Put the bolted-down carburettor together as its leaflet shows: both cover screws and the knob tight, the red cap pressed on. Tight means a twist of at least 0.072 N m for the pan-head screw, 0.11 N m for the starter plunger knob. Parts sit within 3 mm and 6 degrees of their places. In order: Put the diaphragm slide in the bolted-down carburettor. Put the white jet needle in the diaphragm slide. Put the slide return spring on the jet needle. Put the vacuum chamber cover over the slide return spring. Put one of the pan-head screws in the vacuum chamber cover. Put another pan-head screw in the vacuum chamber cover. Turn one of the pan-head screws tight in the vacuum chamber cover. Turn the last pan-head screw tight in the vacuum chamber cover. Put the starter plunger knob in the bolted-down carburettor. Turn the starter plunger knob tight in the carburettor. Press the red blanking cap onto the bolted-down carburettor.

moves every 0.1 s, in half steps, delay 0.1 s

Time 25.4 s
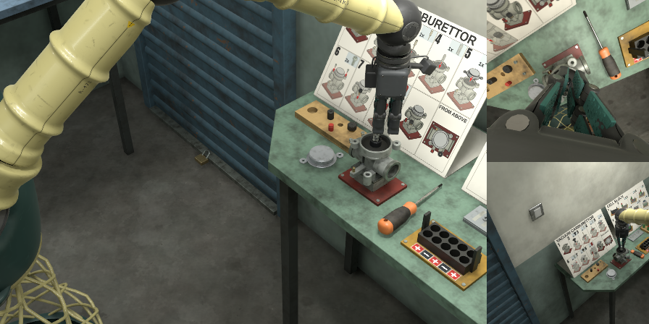C540 R562719535500600500488500401011e465607489

R500510500
R500510500
R500510500
R498510501
R498510501
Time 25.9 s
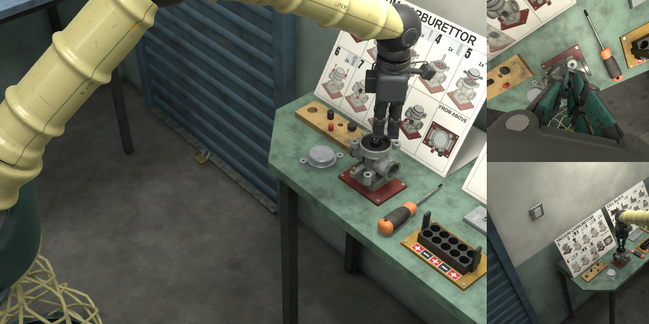C540 R562722535500600500488500401011e466609490

R500510500
R500510500
R500510500
hold
hold
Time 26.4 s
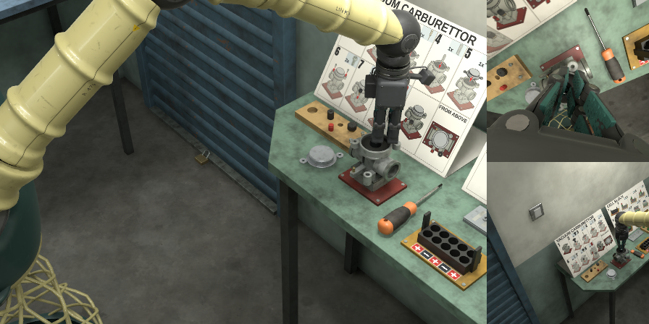C540 R562725535500600500488500401011e467610490

R498500501499500498514
R498500501499500498511
hold
hold
R500496500
